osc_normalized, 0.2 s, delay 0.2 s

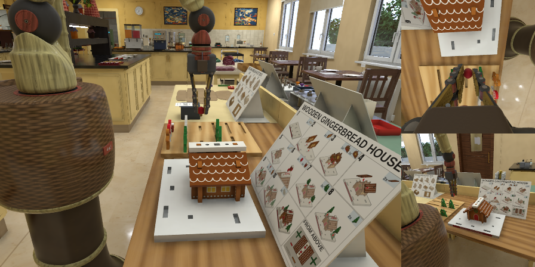R 486 146 214, 0 2 -100, -98 -20 0, 20. Base. Camera 594 -718 445, -12 93 -35, 99 13 1

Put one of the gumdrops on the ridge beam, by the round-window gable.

[0.140, -0.260, 0.075, 0.002, 0.007, 0.013, 0.82, 0.000, 0.000, 0.000]
